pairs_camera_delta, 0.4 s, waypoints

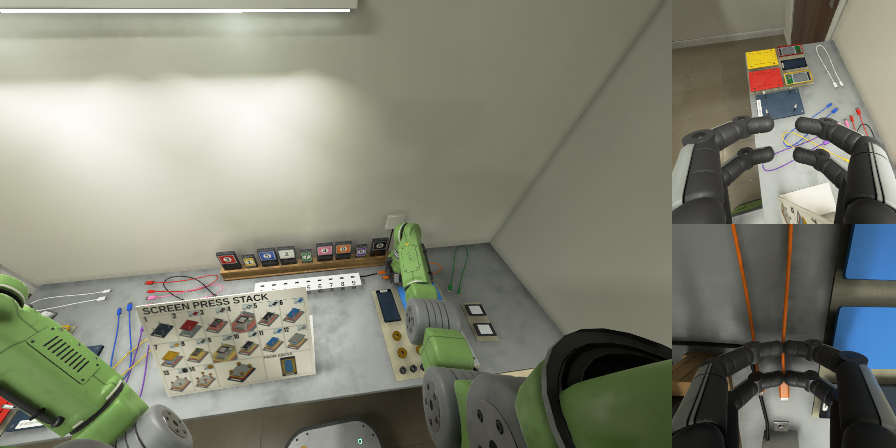R 237 217 914, 0 72 70, 19 68 -71, 0, tips 18 -7 131, 18 7 131, -18 7 131, -18 -8 131. L -633 238 434, -64 50 58, 10 -69 72, 20, tips 18 18 131, 18 -18 130, -18 -18 130, -18 18 130. Base. Camera 802, 0 -72 -69

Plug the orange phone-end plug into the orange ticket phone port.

R: position x=+1 y=-48 z=-50 rotation rx=+9.0 ry=+3.7 rz=-0.6 grip=+1 thumb thumb_x=+0 thumb_y=+11 thumb_z=-7 index index_x=+0 index_y=-17 index_z=-12 middle middle_x=+0 middle_y=-16 middle_z=-12 ring ring_x=+0 ring_y=+18 ring_z=-12 | L: position x=+0 y=+0 z=+0 rotation rx=+0.1 ry=+0.0 rz=+0.0 grip=-1 thumb thumb_x=+0 thumb_y=+0 thumb_z=+0 index index_x=+0 index_y=+0 index_z=+0 middle middle_x=+0 middle_y=+0 middle_z=+0 ring ring_x=+0 ring_y=+0 ring_z=+0 | base forward=+0 left=+0 turn_left=+0.0
